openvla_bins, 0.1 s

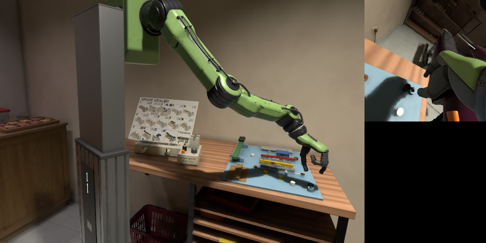R 489 177 838, 0 99 14, 86 7 -50, 20, tips 15 23 125, 15 71 126, 6 43 74, -10 41 66. Base. Camera 1235, 4 -98 -20

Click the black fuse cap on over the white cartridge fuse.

130 136 132 130 123 128 52 128 128 128 128 128 128 128 128 128 128 128 128 128 128 128
